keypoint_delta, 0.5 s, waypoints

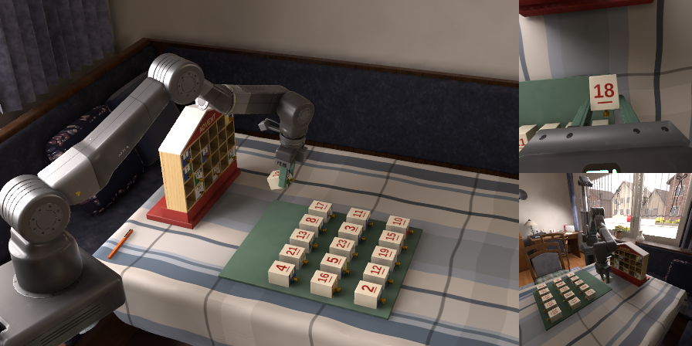R 26 1032 1666, -15 99 6, 40 0 92, 45. Base. Camera 1134, -2 52 85, 100 5 0

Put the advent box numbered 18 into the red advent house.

R451481612501500505498500497 B500500500
